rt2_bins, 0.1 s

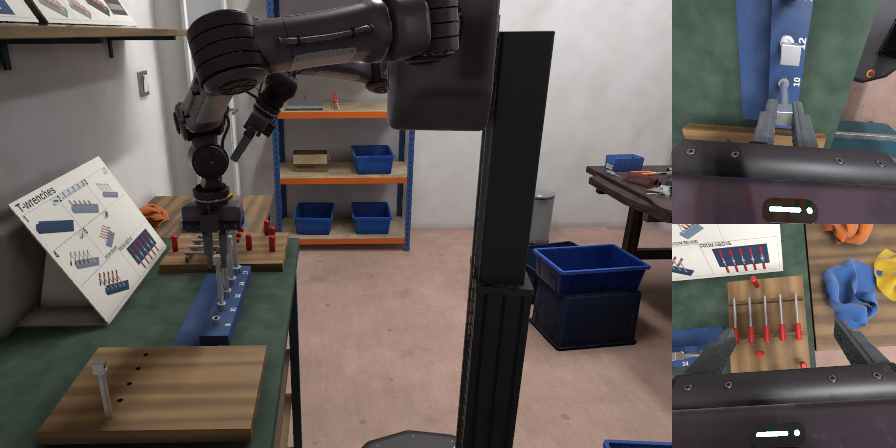R 544 -234 274, 56 10 -82, 18 -98 0, 110. L 461 166 139, -1 1 -100, -98 -17 1, 16. Base. Camera 71 1086 568, 15 -93 -34, -99 -16 -1

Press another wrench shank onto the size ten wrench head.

0 128 128 128 128 128 128 0 128 128 125 128 128 128 255 128 128 128
